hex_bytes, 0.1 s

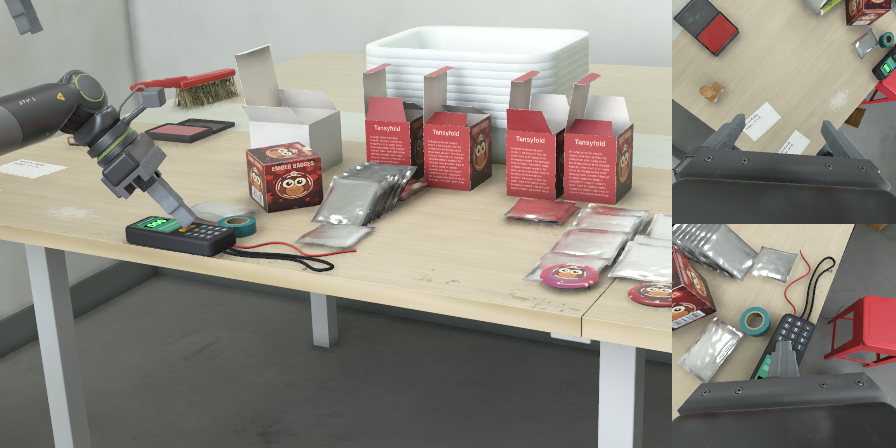R -227 452 1432, 63 78 -3, -5 -1 -100, 0. L -519 242 1853, 31 95 -9, 12 -14 -98, 110. Camera 493, -2 31 95, 100 5 0

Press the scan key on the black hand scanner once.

8257FD7CB80B804805FFF8067FE806800800800000
